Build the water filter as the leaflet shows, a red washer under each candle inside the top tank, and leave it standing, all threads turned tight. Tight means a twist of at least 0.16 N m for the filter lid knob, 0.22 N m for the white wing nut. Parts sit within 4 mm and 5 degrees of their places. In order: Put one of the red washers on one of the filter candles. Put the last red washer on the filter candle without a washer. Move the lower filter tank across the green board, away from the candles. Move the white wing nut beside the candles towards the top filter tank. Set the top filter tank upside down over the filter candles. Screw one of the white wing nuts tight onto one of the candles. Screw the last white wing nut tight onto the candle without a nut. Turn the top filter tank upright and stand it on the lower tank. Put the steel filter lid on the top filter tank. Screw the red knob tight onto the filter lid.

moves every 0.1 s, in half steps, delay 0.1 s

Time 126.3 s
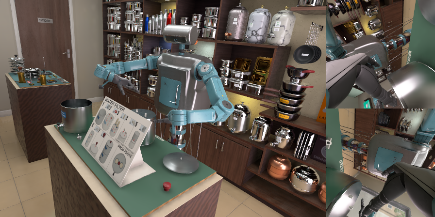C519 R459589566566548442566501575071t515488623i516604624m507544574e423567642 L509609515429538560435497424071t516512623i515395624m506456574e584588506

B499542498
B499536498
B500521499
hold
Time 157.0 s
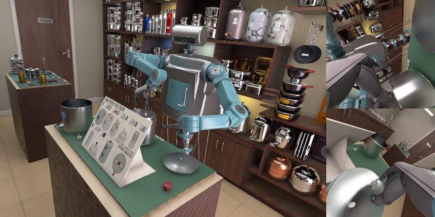C519 R475603546500600500421500561029t515516624i515576625m507544574e459541592 L520609502429537560434497425071t516512623i515395624m506456574e595587492

R493500501500610500500t500501500i500496500e521506482
R493500501500610500500t501501500
R493500501500610500500
R493502501500610500500t501506499i501494499m500500498
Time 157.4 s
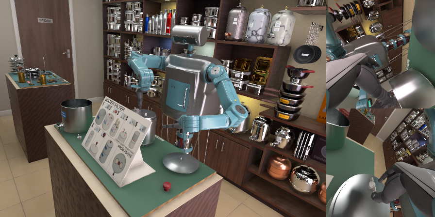C519 R474603546500600500489500599022t515521624i515571625m507544574e463543588 L520609502429537560434497425071t516512623i515395624m506456574e595588492

R491500500500610500500t500500501i500499500m499500500
R493500501500610500500t500504499i500495499m500500499
R493500501500610500500t499499500i499503500m500500501
R493500501500610500500
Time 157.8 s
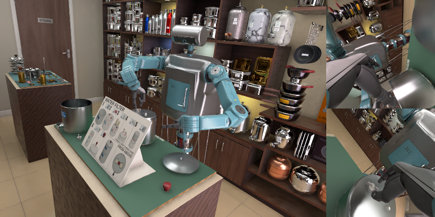C519 R472603546500600500565500576017t516524624i516567625m506544573e457547593 L520609502429537560434497425071t516512623i515395624m506456574e595588492

R493502501500604500500i500503501
R495510502501566498500
R499516502501524498500
R503514499500504500500
